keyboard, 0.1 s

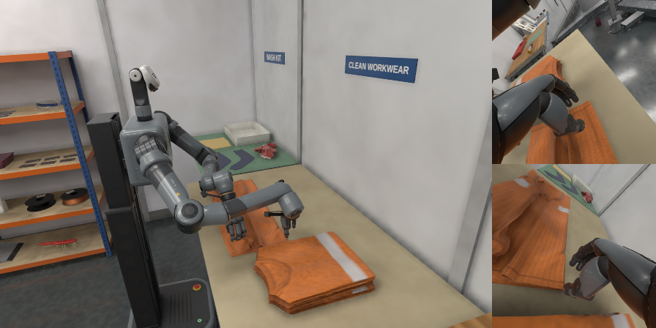R 123 731 1043, 0 100 7, 10 -7 99, 38, tips 17 20 123, 26 74 125, 6 74 124, -15 74 121. L -100 712 1008, -3 100 5, -41 -6 91, 38, tips 17 -20 123, 26 -74 125, 6 -74 124, -15 -74 121. Base. Camera 791, -2 38 92, 100 6 0

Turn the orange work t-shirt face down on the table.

R> f3 q1 L> f7 s6 e2
